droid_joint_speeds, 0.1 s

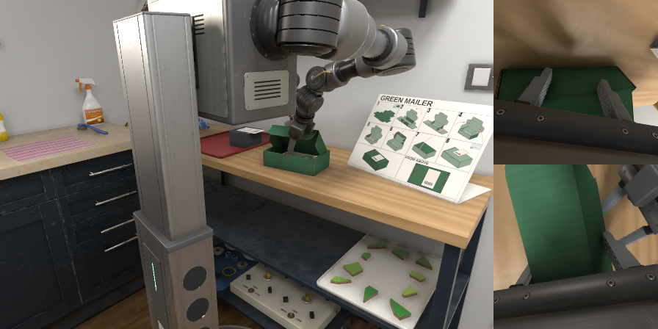R joints 82 -3 -109 94 -41 -26 -115, 476 154 106, 26 50 -82, 87 25 42, 78. L joints 81 29 -109 72 -54 23 -31, 565 199 56, -14 -41 -90, 26 -89 37, 69. Torso joints 853. Base. Camera -388 -677 429, 57 75 -33, 79 -61 -3

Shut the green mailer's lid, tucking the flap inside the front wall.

[-0.01, -0.01, 0.02, 0.00, -0.02, 0.00, 0.06, 0.35, 0.00, 0.01, 0.00, 0.01, 0.00, 0.00, 0.00, 0.37, 0.000, 0.000, 0.000, 0.00]
